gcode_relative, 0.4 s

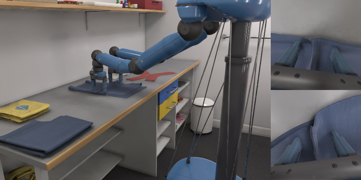R 694 -85 831, 0 0 -100, -100 0 0, 76. L 692 116 831, 0 0 -100, 100 0 0, 76. Base. Camera -222 1307 1273, 46 -84 -29, -88 -47 -2

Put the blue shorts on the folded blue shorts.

T1 G91 G1 X0.3 Y-6.3 Z-0.3 A-0.1 B0.5 C0.0 S72.2
T2 G91 G1 X-0.4 Y2.0 Z0.6 A0.0 B-0.4 C0.1 S67.8
